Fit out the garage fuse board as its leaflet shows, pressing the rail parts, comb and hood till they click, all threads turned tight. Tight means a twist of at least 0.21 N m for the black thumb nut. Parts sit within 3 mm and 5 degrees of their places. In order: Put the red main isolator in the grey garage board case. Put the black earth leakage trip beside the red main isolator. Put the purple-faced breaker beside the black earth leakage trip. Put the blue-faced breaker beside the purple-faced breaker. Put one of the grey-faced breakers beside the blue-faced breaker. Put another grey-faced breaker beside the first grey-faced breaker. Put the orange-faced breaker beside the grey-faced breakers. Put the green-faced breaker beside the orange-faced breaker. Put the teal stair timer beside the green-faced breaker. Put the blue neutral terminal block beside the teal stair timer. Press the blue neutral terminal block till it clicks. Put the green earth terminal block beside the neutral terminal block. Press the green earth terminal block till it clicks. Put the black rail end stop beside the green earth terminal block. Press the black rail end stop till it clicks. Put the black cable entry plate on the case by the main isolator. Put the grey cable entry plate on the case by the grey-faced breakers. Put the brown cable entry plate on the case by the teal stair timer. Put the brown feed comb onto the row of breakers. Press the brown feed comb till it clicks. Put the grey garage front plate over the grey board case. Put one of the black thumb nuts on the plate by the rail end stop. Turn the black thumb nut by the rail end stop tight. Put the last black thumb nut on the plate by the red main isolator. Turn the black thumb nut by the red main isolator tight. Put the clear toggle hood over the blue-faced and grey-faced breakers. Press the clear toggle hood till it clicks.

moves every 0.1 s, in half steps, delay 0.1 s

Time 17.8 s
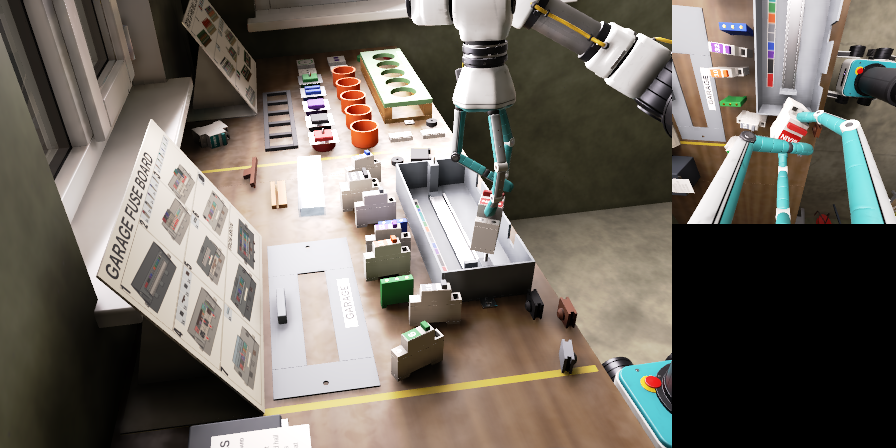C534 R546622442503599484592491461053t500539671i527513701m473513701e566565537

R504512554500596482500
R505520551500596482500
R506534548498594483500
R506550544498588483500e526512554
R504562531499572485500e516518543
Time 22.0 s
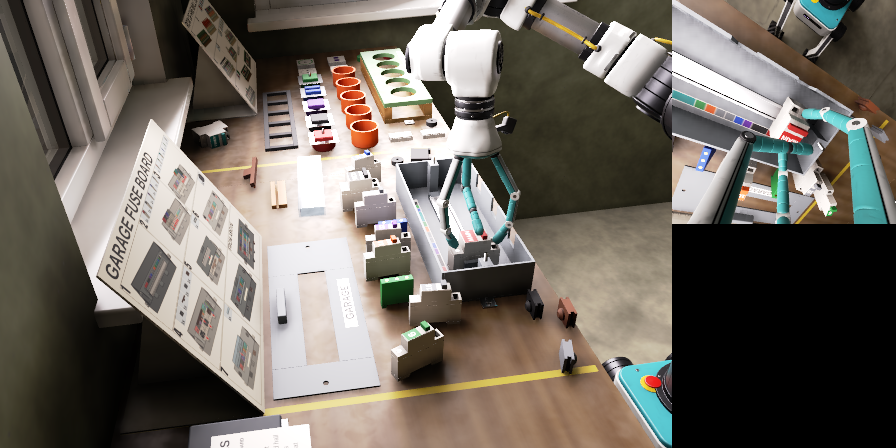C534 R546648455501599483510483402066t500539671i536518701m465518701e570570552

Ri499501499
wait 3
R504484498e505492502
R504468498
R504448498
R504438498
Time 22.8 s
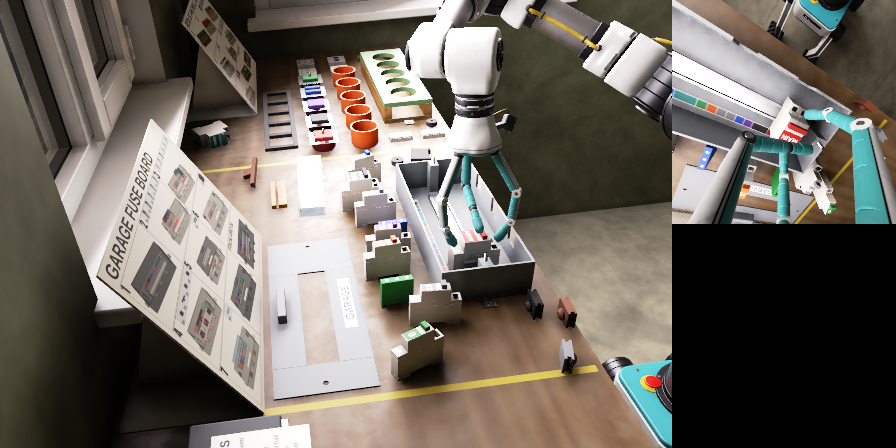C534 R546646455501599483510483402069t500539671i536521700m463521700e571569552

R501444497
R502458499
R501478497
hold
hold
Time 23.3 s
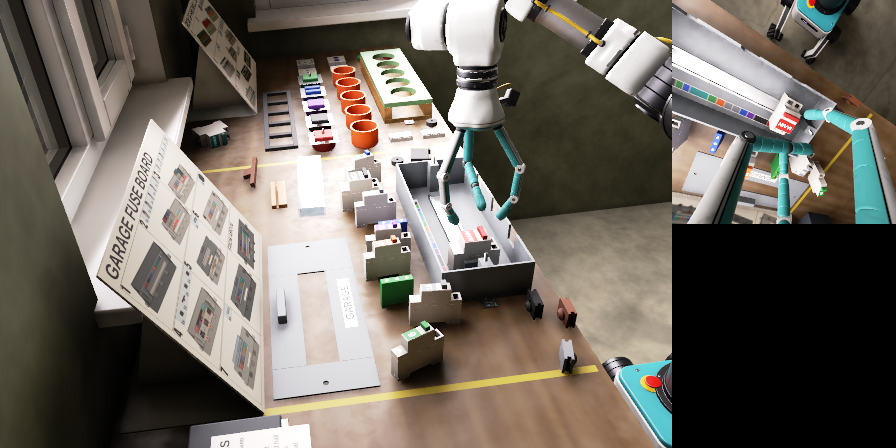C534 R546636455501599483510483402069t500539671i536521700m463521700e573565552

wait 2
Rt500490508i493496501m508496500
Rm507496501
Rt500490508i493496501m507496501
Rt500489507i492496500m507496500
Rt500489508i492496500m508495500
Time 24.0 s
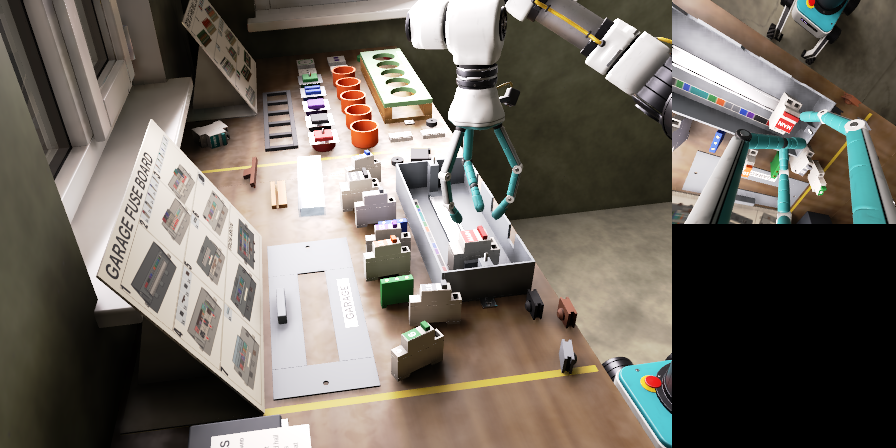C534 R546636455502599483510483402052t500529679i530517701m470517701e573565552

Rt500489507i492495500m508495500
Rt500488506i492495499m508495499
Rt500488506i492495499m508495499
Rt500488506i494497499m507496499
Rt500488506
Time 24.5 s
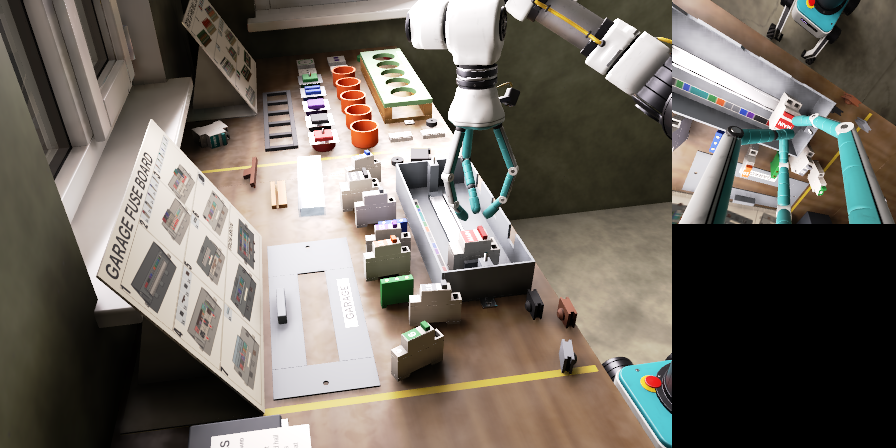C534 R546636455502599483510483402016t500507692i516509700m484509700e573565552

Rt500487505
Rt500487505
Rt500487504
R501496502501498502500t500487504
R492496515502486504500t500487503
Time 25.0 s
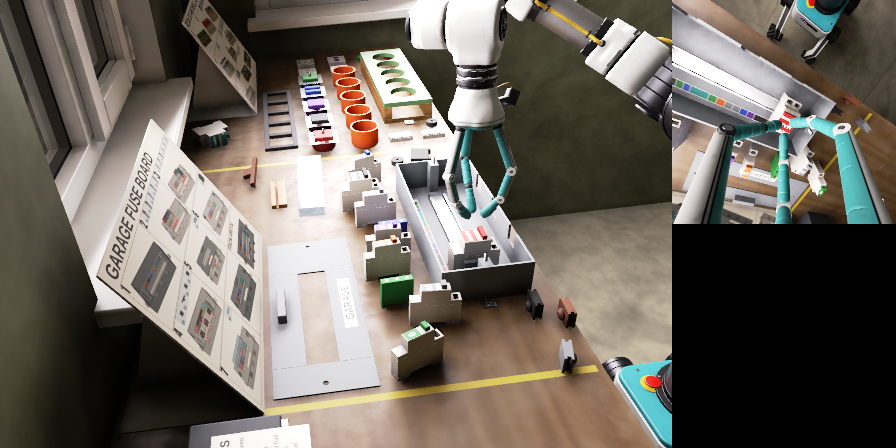C534 R546636455502599483510483402016t500488700i514508700m487507699e573565552

R478498533503470505500t500489502
R458498560505448506500t500490501
R442498583507430510500t500491500
R433498596508418512500t500492500e509536542
R430498603508414512500t500491500e512530539
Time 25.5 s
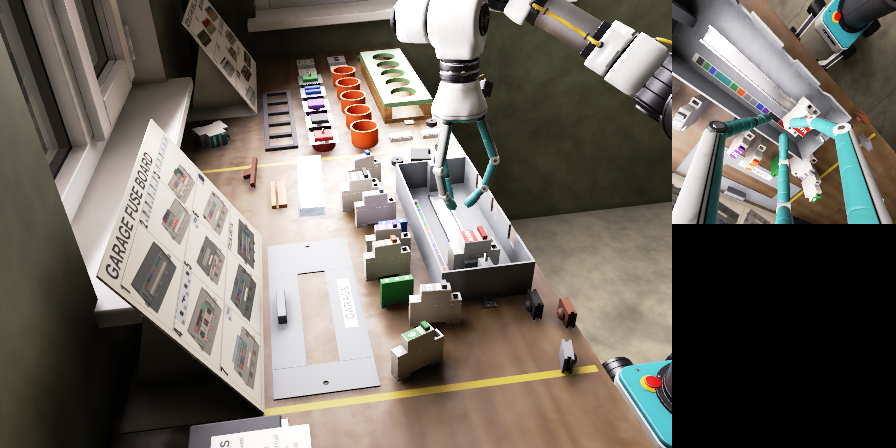C534 R540636465502599486538487408028t500469703i514508700m487507699e573569556

R430498603510412511500t500491500
R429498601510412511500t500491499
R429498601509412509500t500492499
R430498600511412508500t500491499
R432498599510414506500t500491499
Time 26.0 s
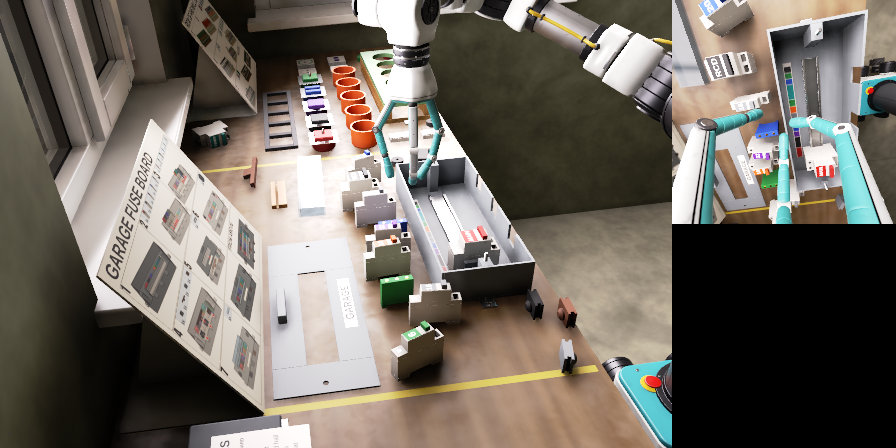C534 R523636488501600492587496451038t500455702i514508700m487507699e576576564

R435498591509418505500t500491499
R446506577508432503500t500491499
R461514557506448504500t500491499e500508504
R478520533504468503500t500492498e500508504
R488520517504482503500t500495499e503510505
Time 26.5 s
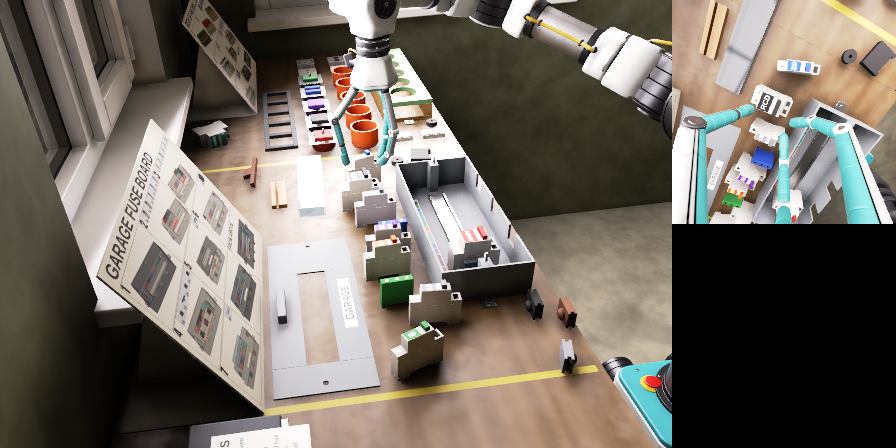C534 R509637508501600498600499506048t500440701i514508700m487507699e576580566

R496516506
R500508500
hold
hold
hold
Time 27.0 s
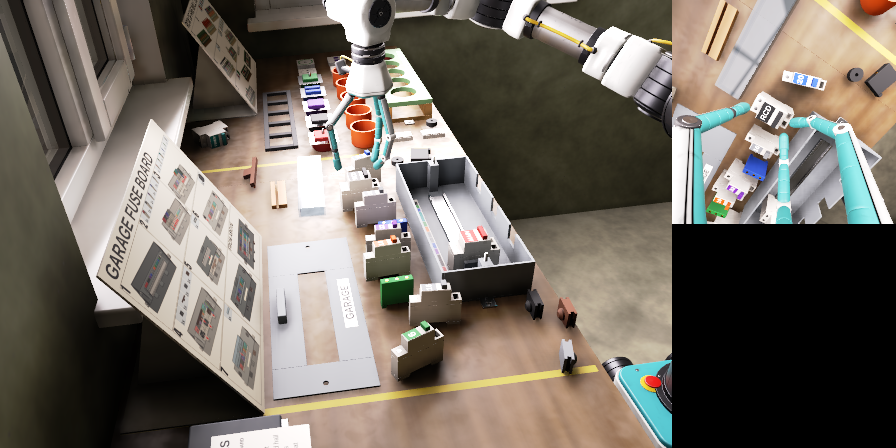C534 R507641510500600500599500514051t500435700i514508700m487507699e576581567

hold
hold
R503496496
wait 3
R501516497
R501534497
R501544497
R504538498
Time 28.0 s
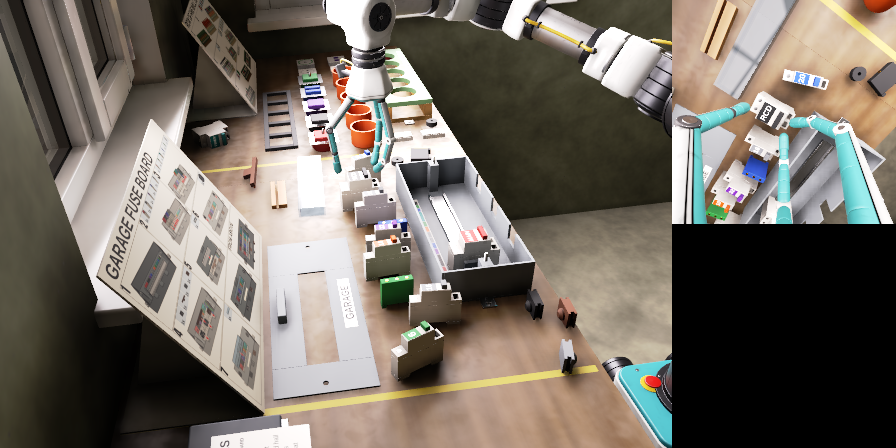C534 R507643510500600500599500514051t500435700i514508700m487507699e576582567

R504522498
R504508498
hold
hold
hold
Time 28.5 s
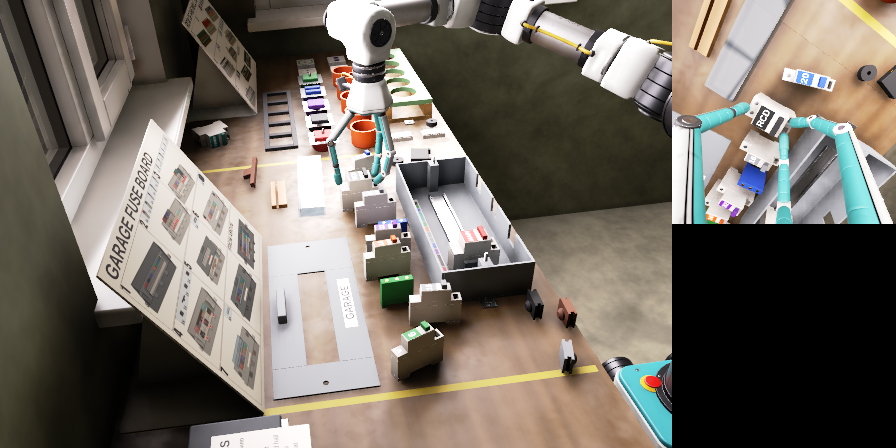C534 R507649510500600500599500514051t500435700i514508700m487507699e575584568

Rt500512501i495497501m505498501
hold
Rt500512500i495497500m505497500
Rt500511499i495497499m504497499
Rt500512499
Rt500512499i497498499m503498499
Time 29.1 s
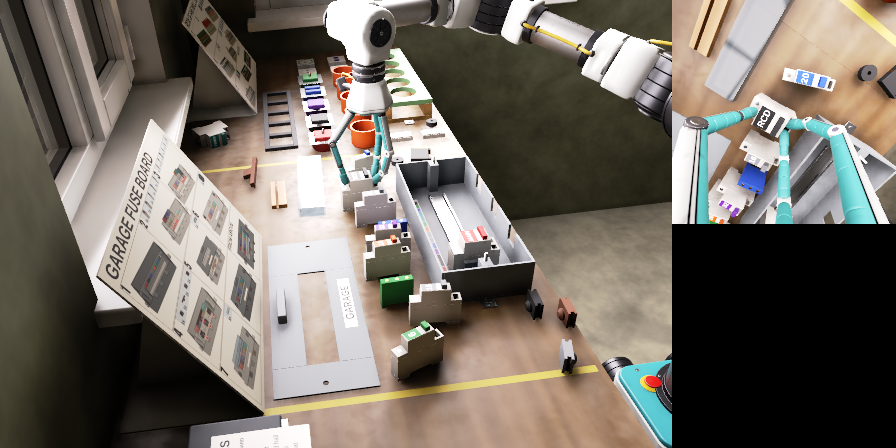C534 R507649510500600500599500514033t500449700i508505700m492505700e575584568

Rt500512499i495495499m504496499
Rt500512499i494492498m506493498
Rt500512499i494490497m505490498
Ri494488496m505488497
Ri495488496m505488496
hold
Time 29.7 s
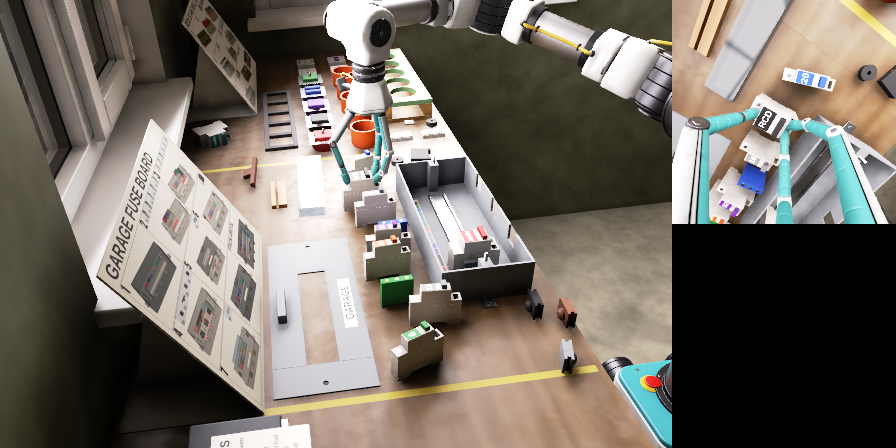C534 R507649510500600500599500514030t500451700i507504700m493504700e575584568

hold
R502478499
R504454498
R505418496
R512394488
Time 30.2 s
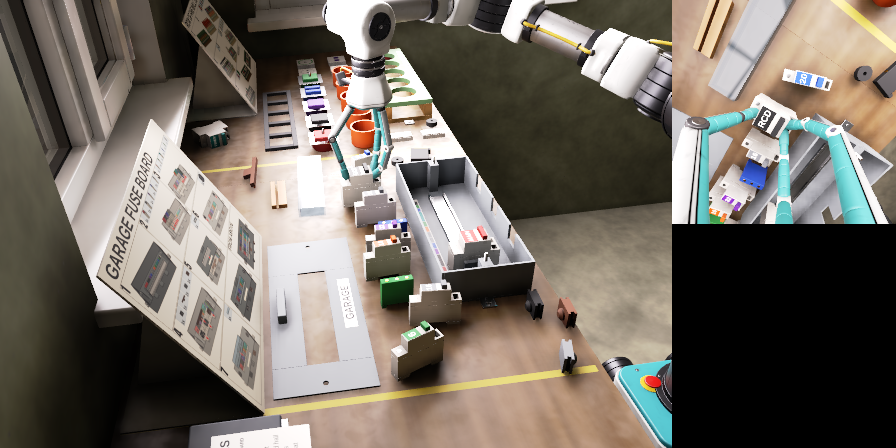C534 R507644510500600500599500514030t500451700i507504700m494504700e575583567

R529394468500502500500
R548410448e504458480
R569438427
R581462414
R589482408
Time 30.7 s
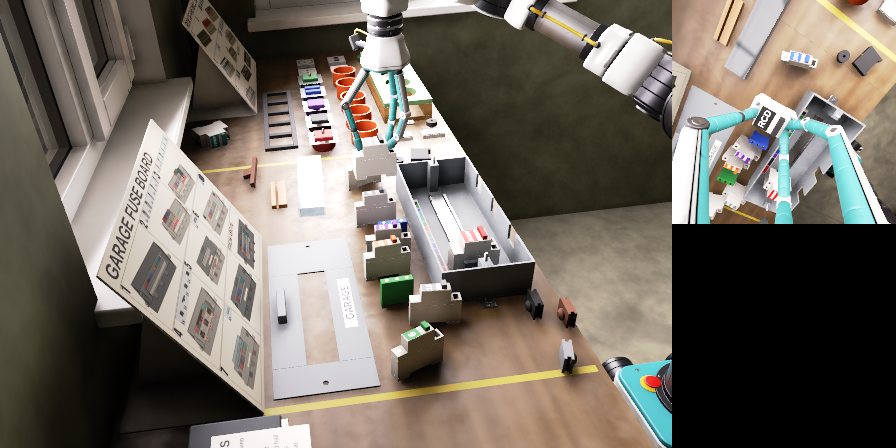C534 R518625498500600500599500513030t500451700i507504700m494504700e576573563

R588492407500502500500
R590496406
R589498404e489482472
R588506407499502498500e486482467
R585518408e484486466
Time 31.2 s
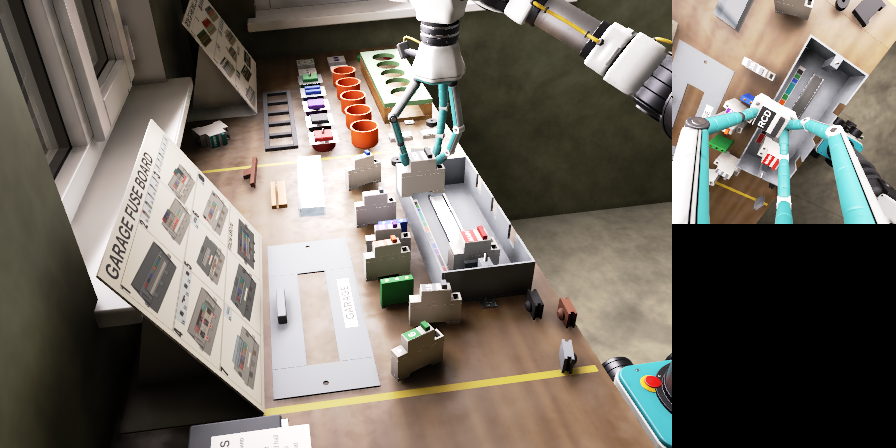C534 R536625480499600500599501512030t500451700i507504700m494504700e575570559

R576538414e479496466
R564554425
R546560444
R529558464500502500500
R515546480
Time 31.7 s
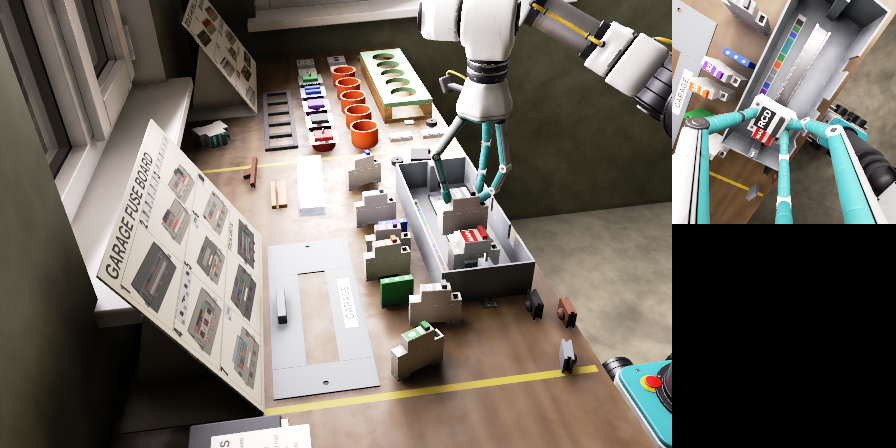C534 R550636463500600500599500511030t500451700i507504700m494504700e570569549

R508532489
R505518493
hold
hold
R502498499
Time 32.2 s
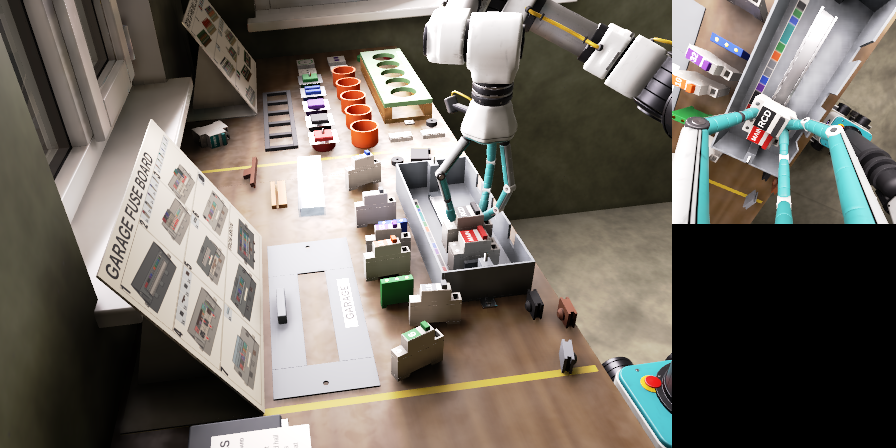C534 R551641462500600500599500511030t500451700i507504700m494504700e568570549

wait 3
R505504496
R504514494498498501500
R504520494
R504522494
R503520496
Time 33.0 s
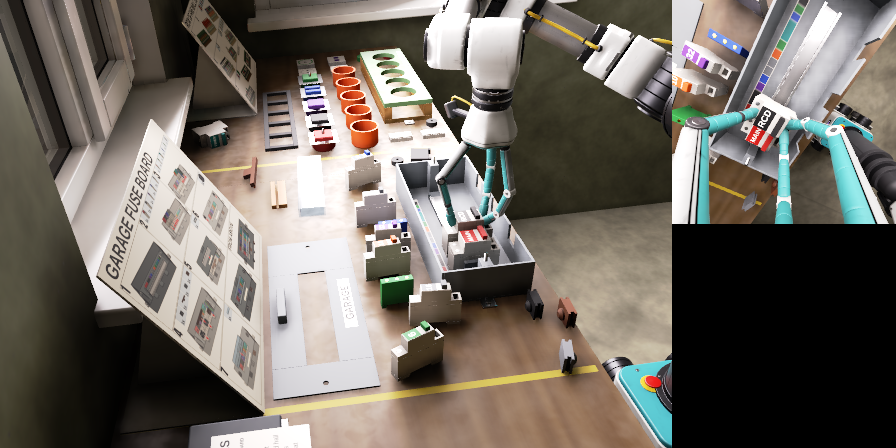C534 R551644461500600499599500512030t500451700i507504700m494504700e568572549

R503522496
R501522497
R502526499
R502532499e496510500
R500534500e493516499
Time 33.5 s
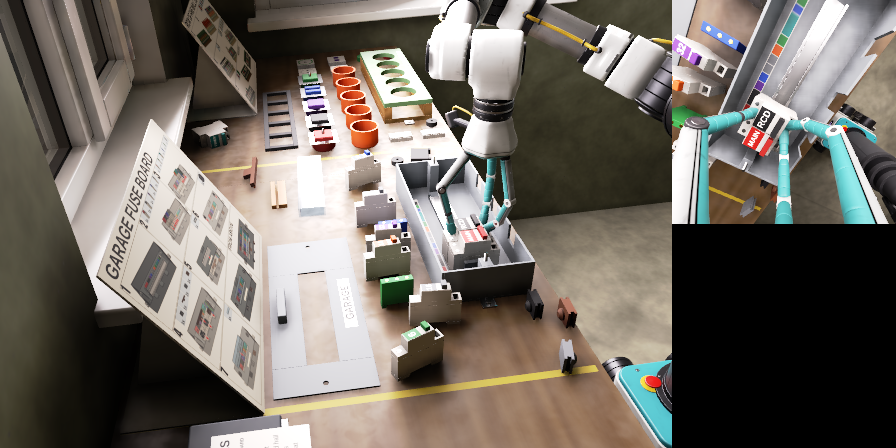C534 R551648461499600499599501512029t500450700i506503699m495503699e567574549

R500530500t500512499i498494499m502494499e493516499
R497528499e493516499
R497516499t500510499
R500502500
R500492500
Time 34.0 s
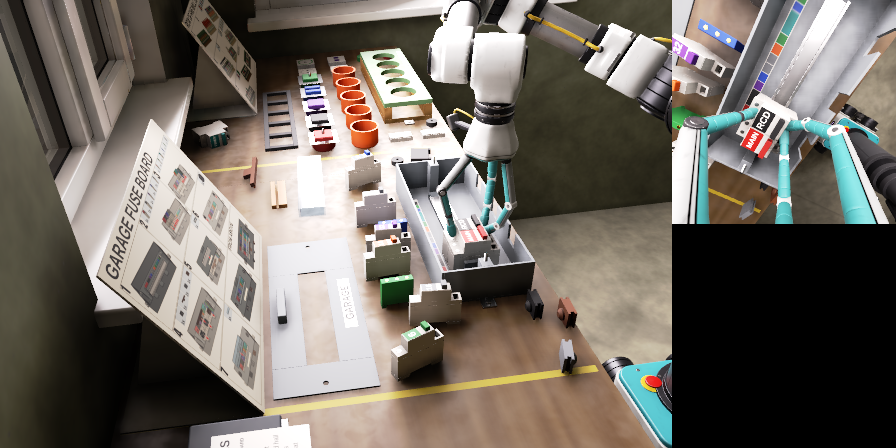C534 R552649460499600499599502511029t500450699i506503698m495503698e567573549

R500484500i498496500m501496500
R502482499
R502484499
Rm503494498
hold
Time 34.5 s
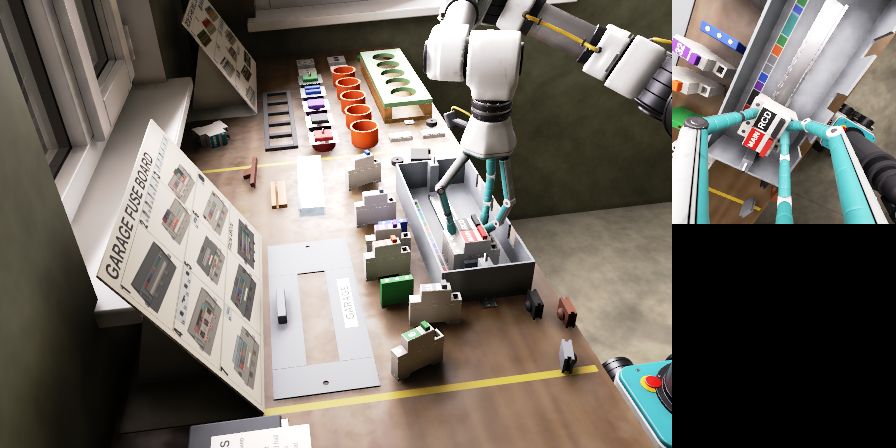C534 R551647461500600499599500512030t500451700i506505700m494505700e567573548

hold
Rm503495498
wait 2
Rt500488500i504502499m496502499
hold
Rt500488500i504502499m496502499
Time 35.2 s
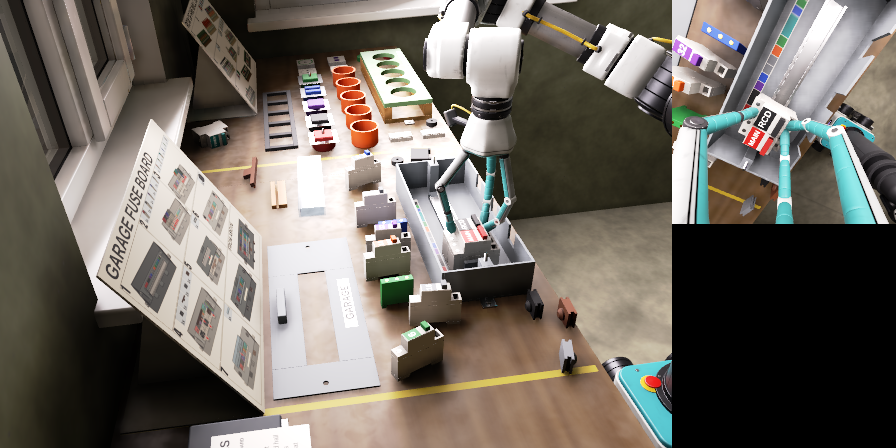C534 R551646461500600499599500512036t500446700i507506699m492506699e567572549

Rt500490499i506503500m494503500
Rt500495500i504502501m496501501
Rt500498500i502500501
hold
Ri500499500
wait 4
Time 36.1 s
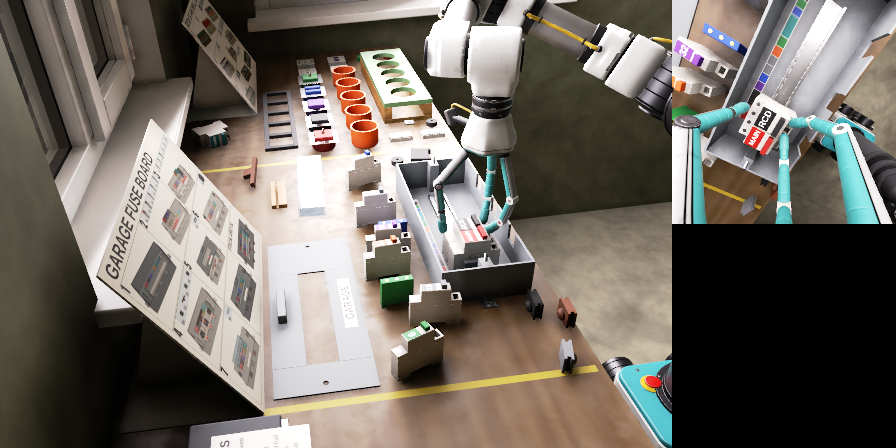C534 R551646461500600499599500512052t500435699i513508700m486508700e567572549

R502500499
hold
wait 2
R504478498
R499460498
R482448500500502500500
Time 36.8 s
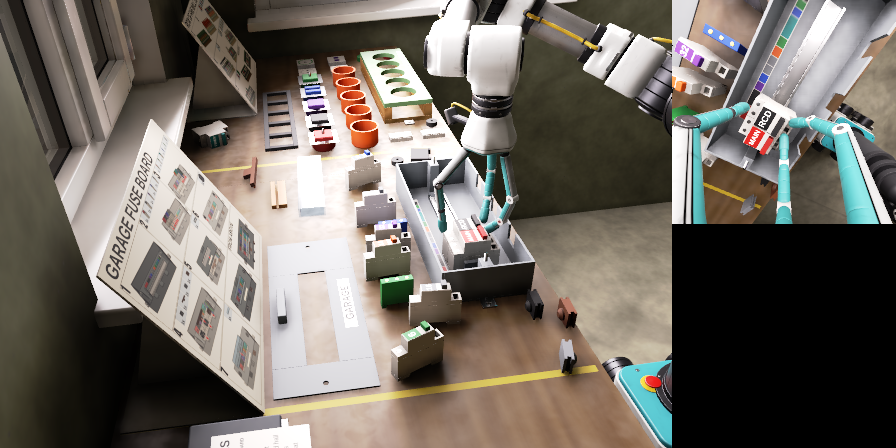C534 R551644461500600499599500512052t500435699i513508700m486508700e568571549

R457452503
R422466504502504499500
R397480507502506499500e487504482
R384488509500508500500
R385490511501508502500
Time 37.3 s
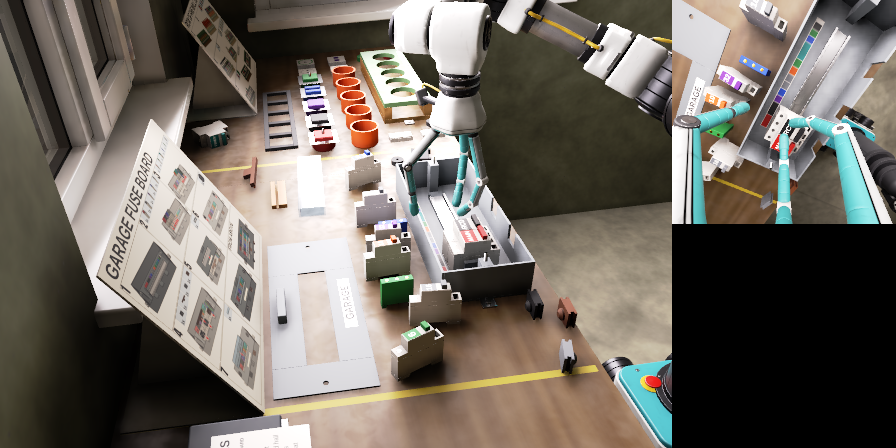C534 R537637462501600500600499509052t500435699i513508700m486508700e567571546

R404498508501506502500
R427510506501504502500
R456518501
R478520500499502503500
R493514499
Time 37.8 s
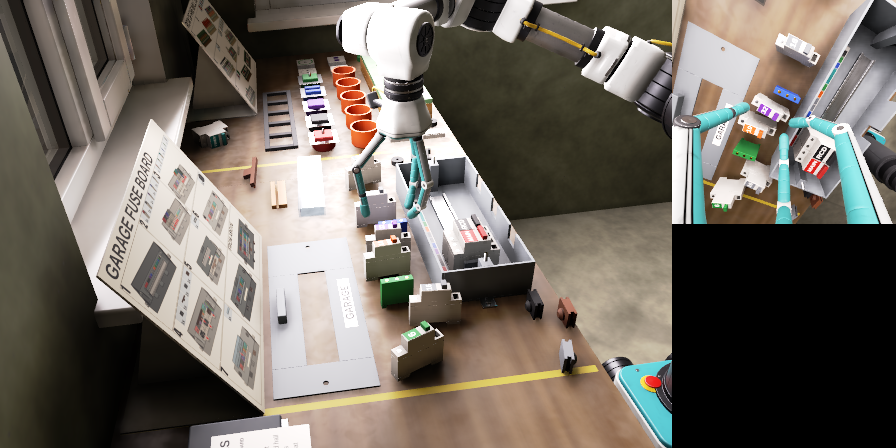C534 R518639464501600500600499505052t500435699i513508700m486508700e563573541

R500508500
hold
hold
hold
R504516498503502501500
R505532497
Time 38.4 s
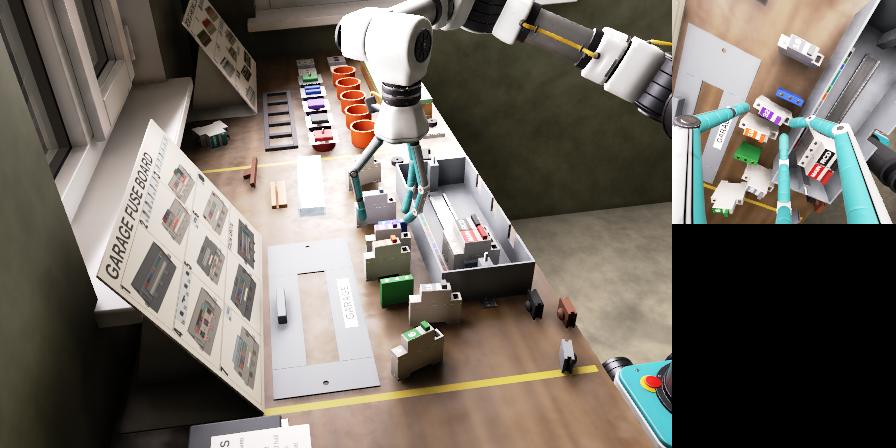C534 R518641464500600499600500505052t500435699i513508700m486508700e563574541

R505542496
R504538498
R502522499
R502510499
hold
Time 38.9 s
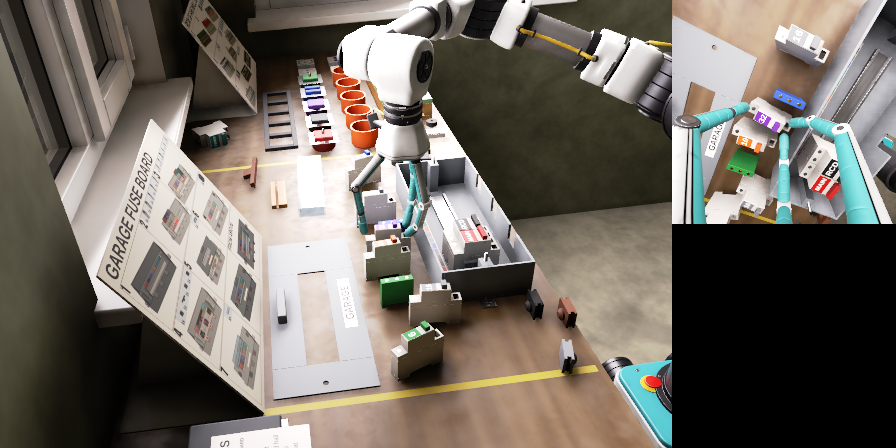C534 R518648464500600500600500504052t500435699i513508700m486508700e562577541

hold
hold
Rt500512500i495497500m505497500
hold
Rt500512500i495497500m506497500
Rt500511500i496498500m505497500
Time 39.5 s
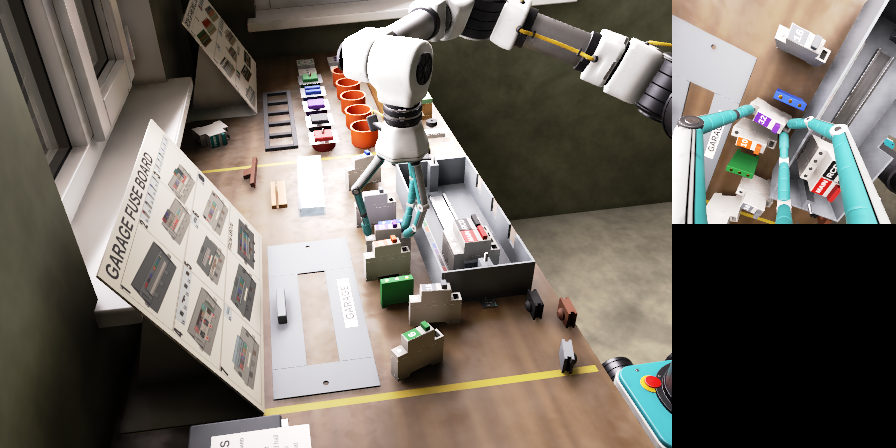C534 R518649464500600500600500504039t500445699i510506700m490506700e562578541

Rt500510500i497498500
Rt500512499i497498499m503498499
Rt500512499i496496498m504496498
Rt500512499i495493497m504493497
Rt500512499i494490497m504490497
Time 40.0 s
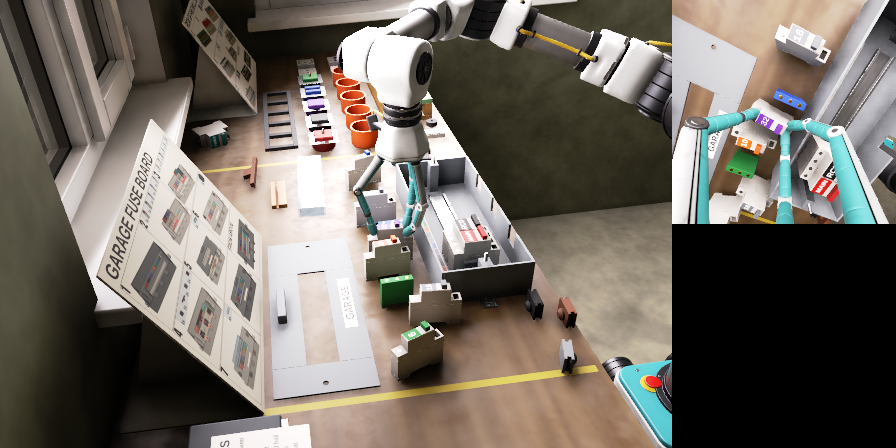C534 R518649464500600500600500504031t500453699i507506700m493506700e562578541

Ri494488496m504488496
Ri494488496m506488496
hold
hold
R504476498
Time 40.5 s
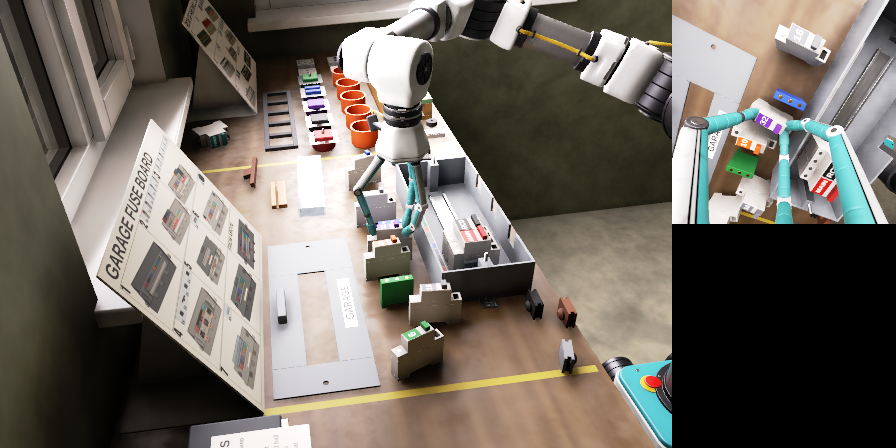C534 R518649464500600500600500504030t500451700i506504700m494504700e562578541

R504452498e505478493
R503416496
R505394497
R518394500
R538412506500498500500
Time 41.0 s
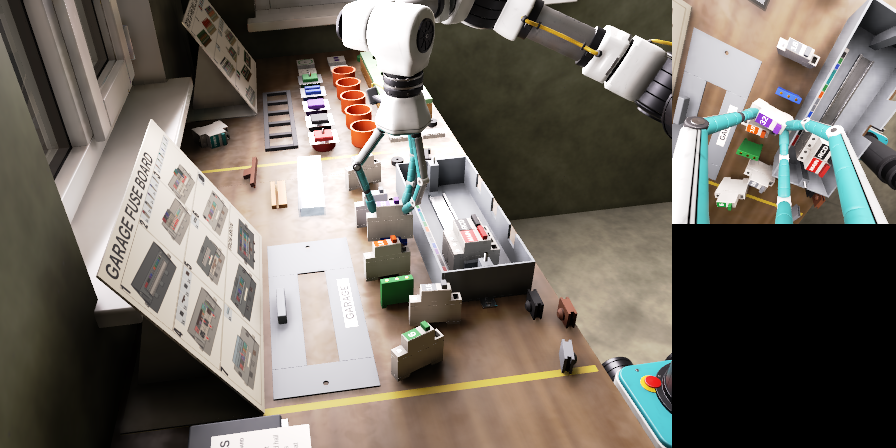C534 R518634464500600500600500504030t500451700i506504700m494504700e563572540

R573442514500496500500
R603468519500494500500
R620492524500492500500e537492562
R622508523500492500500
R605532516502494499500
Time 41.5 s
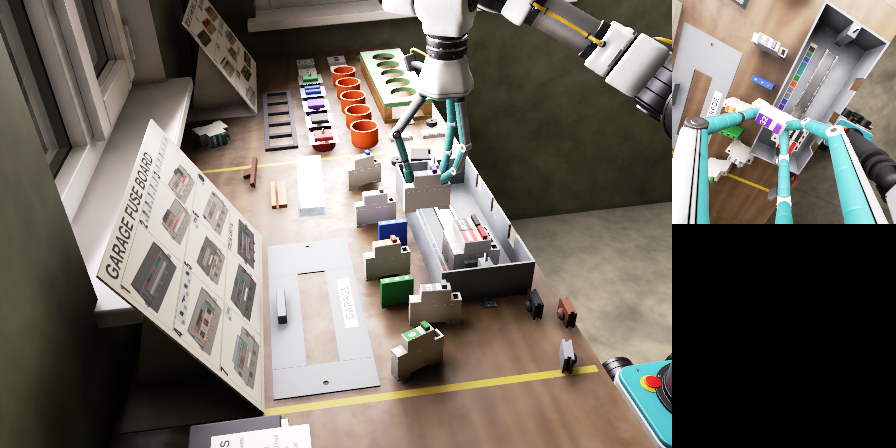C534 R537625468499600500600501508030t500451700i506504700m494504700e570567548

R583554507501494497500
R550566498
R524566495
R510550493
R503534492
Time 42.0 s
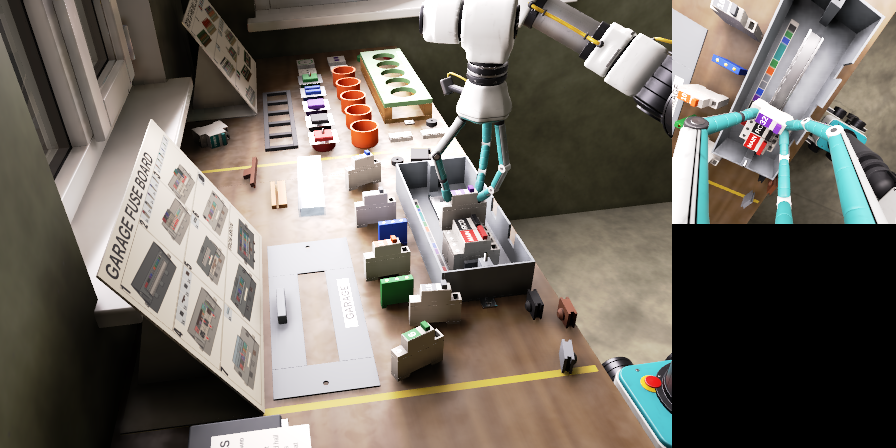C534 R550638469500600500599500511030t500451700i506504700m494504700e572570555

R502518495
R503508496
R503502496
hold
hold
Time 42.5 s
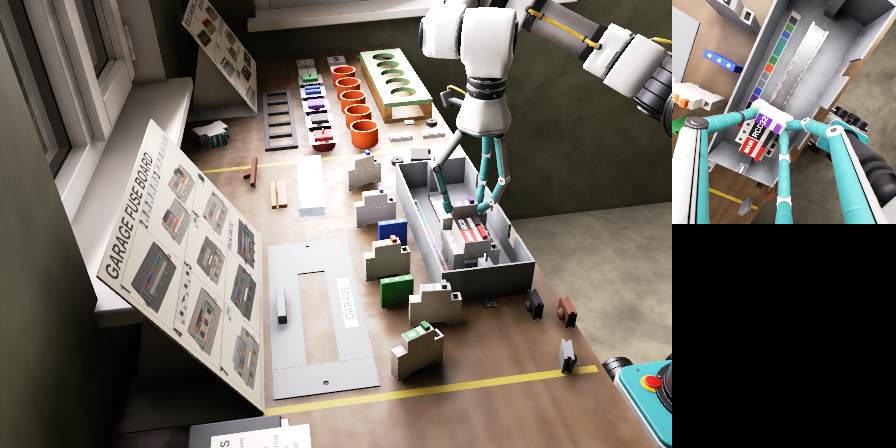C534 R551642468500600500599500511030t500451700i506504700m494504700e571572555

hold
R501506497501500502500
R503514496499500503500
R503520496e501506506
R503522496
R503522496
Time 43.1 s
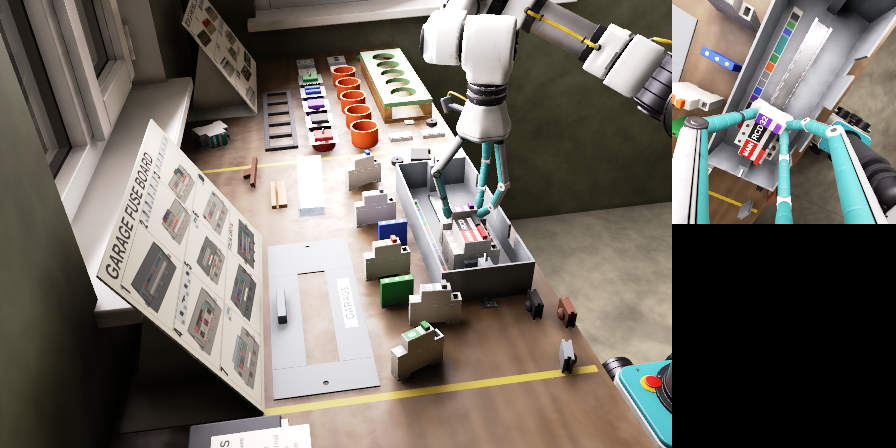C534 R550645468499600500599501511030t500451700i506504700m494504700e570573555

R503524496
R501524497
R502524499
R500532500
R500534500
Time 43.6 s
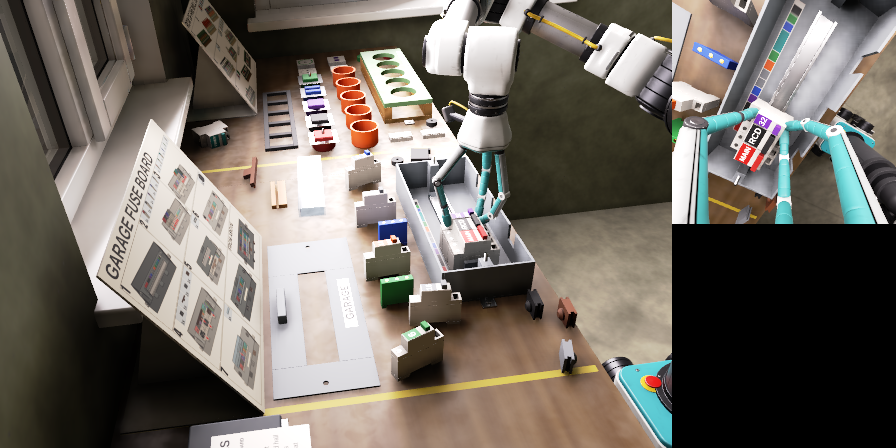C534 R551649467498600499599502511028t500451699i505503698m495503699e570574555

R498534501t500510500i497494499m503494499
R496528502
R496516502t500508500
R498502501
R498494501
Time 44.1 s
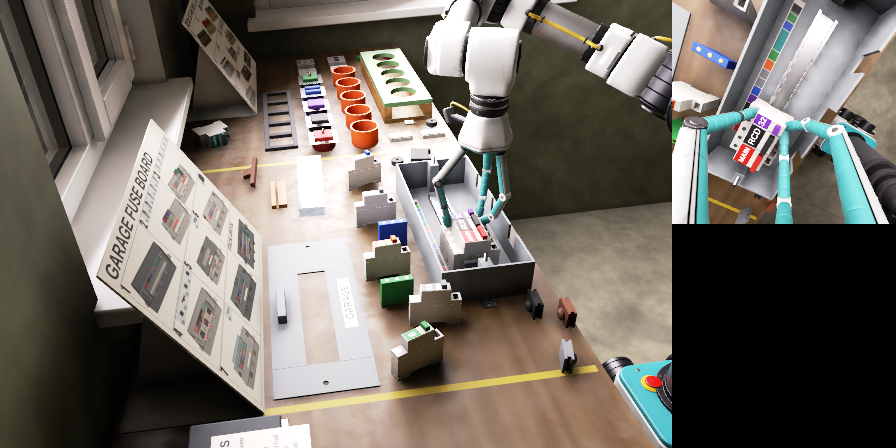C534 R551649468498600499599502511029t500450700i505503698m495503698e570575555

R500486500i498496500m502496500
R500484500
R502486499
R502488499m504494498
Ri497494498
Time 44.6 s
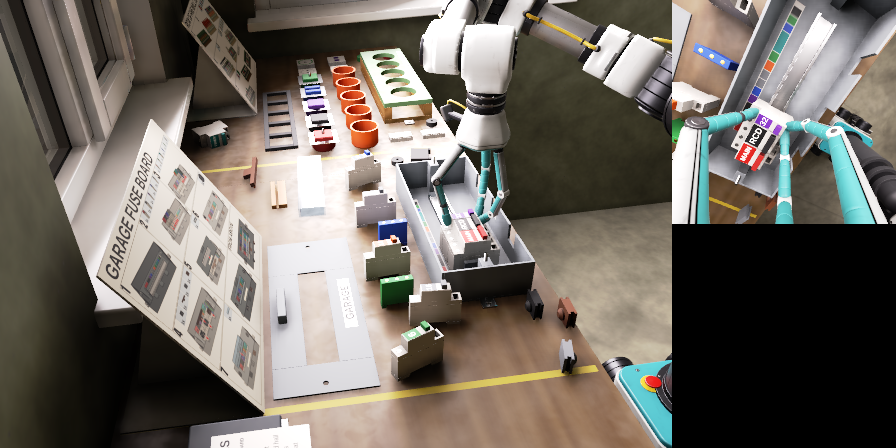C534 R550648468500600500599500511030t500451700i505505700m494505700e570575555

hold
Rt500507500m504495498
Ri497495499
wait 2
Rt500488500i504502499m496502499
hold
Rt500488500i504502499m496502499
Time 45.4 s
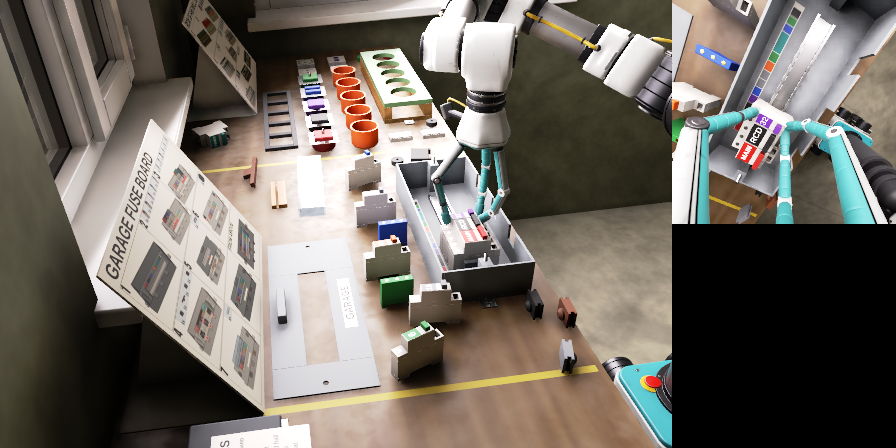C534 R550647468499600500599501511040t500442700i508507699m492507699e570574555

Rt500488499i506503500m494503500
Rt500493499i504501500m496501500
Rt500498499
Rt500502500
Rt500502500
hold
Ri501499500
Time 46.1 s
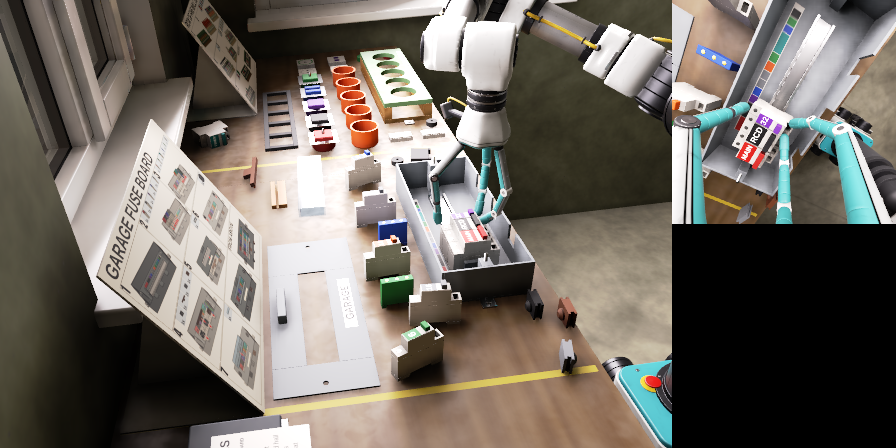C534 R550647468499600500599501511051t500435699i513507699m486508699e570574555

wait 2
R502478499m500499500
R498458505
R484448527500496500500
R467454556500492500500e529500542
R448470585500488500500
R438482603502486499500
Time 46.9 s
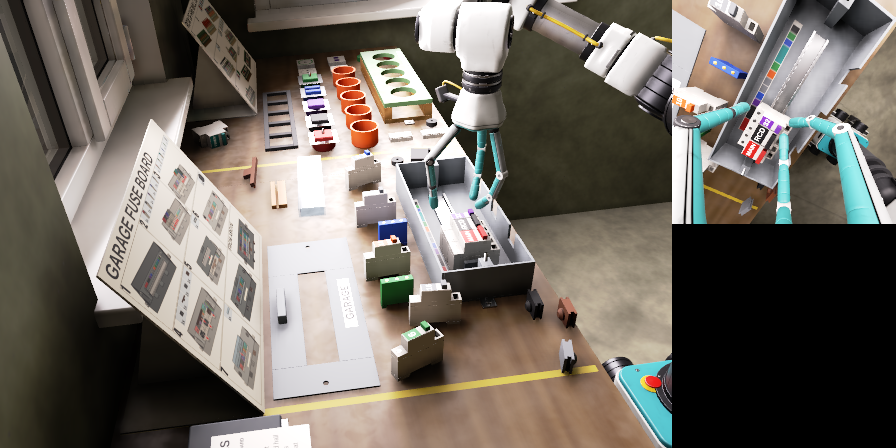C534 R548639472499600500599501513051t500435699i513507699m486508699e573573558

R433490610503484501500
R432492613503484501500
R432492613501482502500e533528551
R430492613501482502500e530524539
R432492613501484502500e525522534
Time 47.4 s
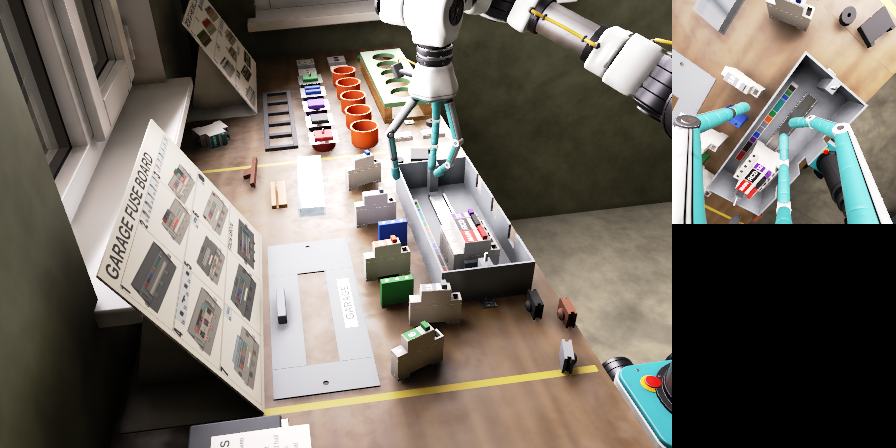C534 R532637497500600500597500525051t500435699i513507699m486507699e580579571

R429494612502484499500e517520525
R430492609503484501500e513514518
R436492606503484501500
R446500590501486502500
R455510573501490502500
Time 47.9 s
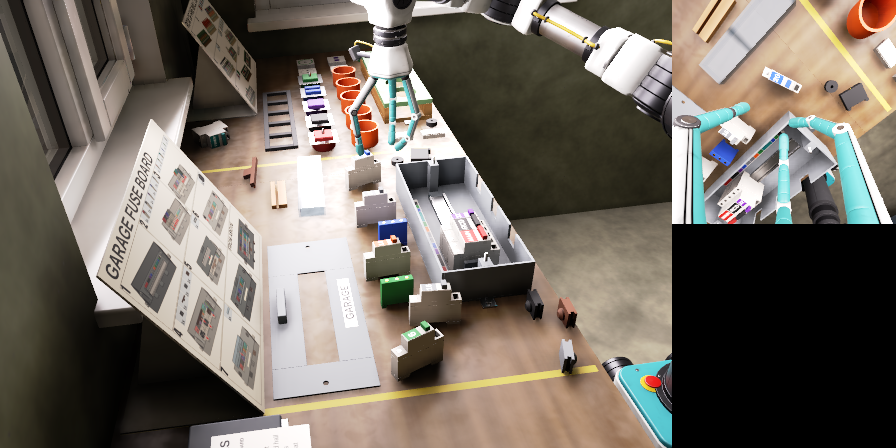C534 R516636522500600500593500537051t500435699i513507699m486507699e585582576

R472518547501494502500
R485520525503496501500
R495516509
R500508500
hold
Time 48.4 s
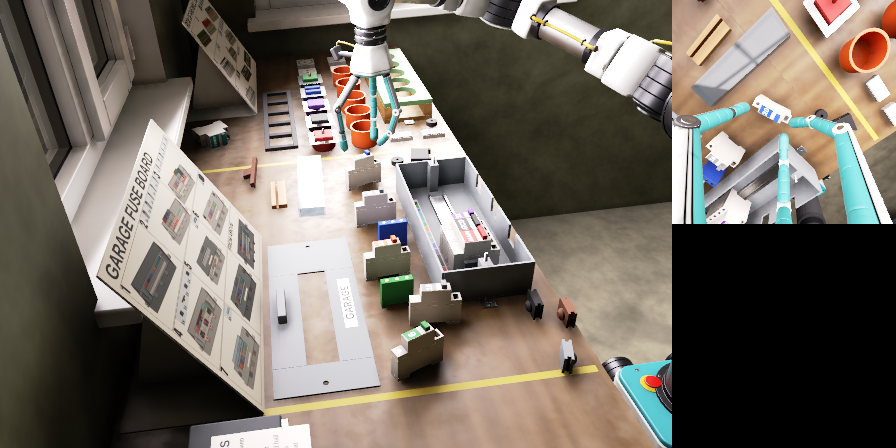C534 R509640533500600500591500542051t500435699i513507699m486507699e585585578

hold
hold
R501518497
R500536496
R501546497
R501538497498500501500
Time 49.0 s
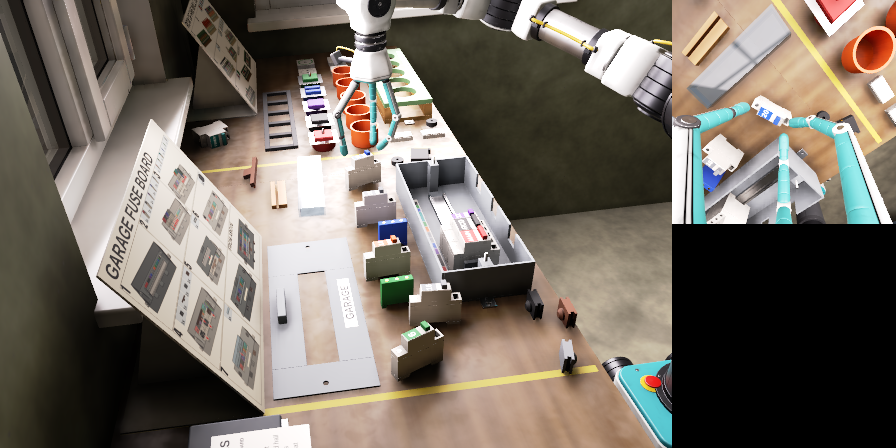C534 R509643533500600500591500542051t500435699i513507699m486507699e585586578

R502524499
hold
R501500497
hold
hold
hold
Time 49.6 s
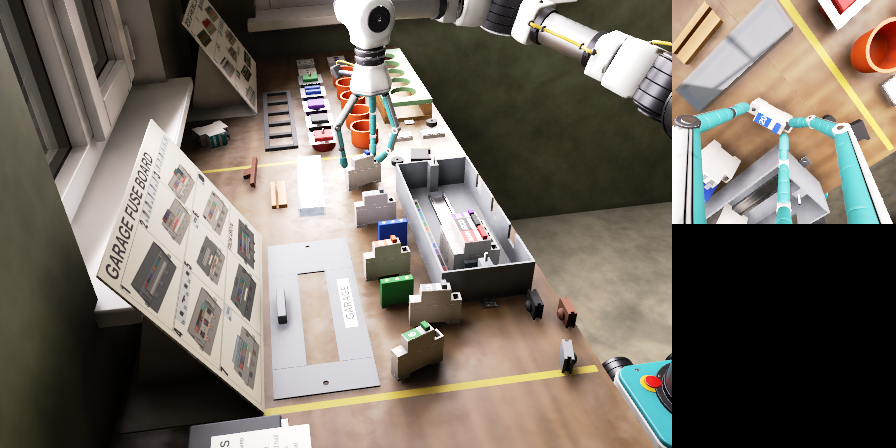C534 R509649532500600500591501542051t500435699i513507699m486507699e585589579

Rt500512500i495498500m504498501
hold
Rt500512500i495497500m505498500
Rt500511500i496497500m505497499
Rt500510500i497498500
Rt500511500i496498500m503498500
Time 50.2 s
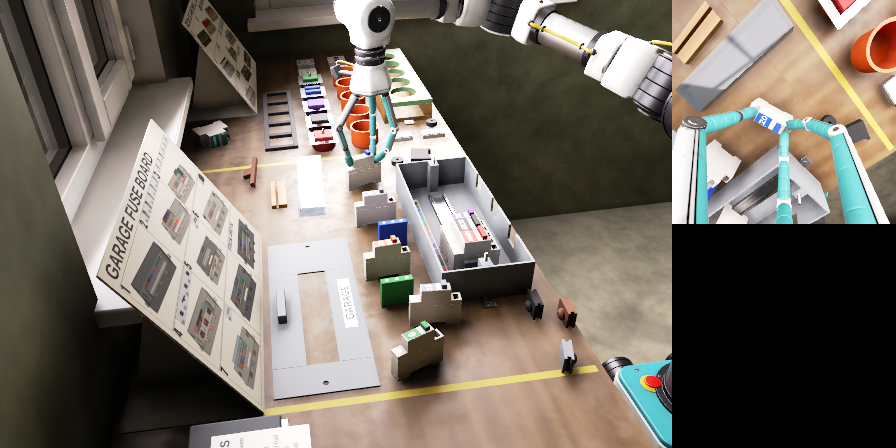C534 R509649532500600500591501542033t500450700i508505700m492505700e585589579

Rt500512499i495495499m505496499
Rt500512499i494493498m505494499
Rt500512499i494491497m505492498
Ri494489496m505490497
Ri495488496m506488496
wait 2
